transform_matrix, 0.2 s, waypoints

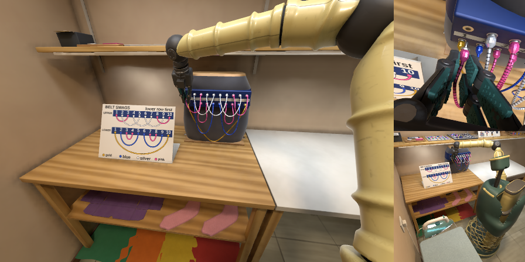R 821 -71 1118, 45 -15 -88, -32 -95 0, 12. Head -9 28. Camera 141 -15 1289, 87 -14 -47, -16 -99 0
matrix: 0.832 -0.321 0.452 0.821 -0.284 -0.947 -0.150 -0.071 0.476 -0.004 -0.879 1.118; gripper: 0.012
head: -0.157 0.490

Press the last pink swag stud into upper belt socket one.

matrix: 0.831 -0.318 0.457 0.825 -0.280 -0.948 -0.151 -0.072 0.481 -0.003 -0.877 1.118; gripper: 0.000
head: -0.155 0.492
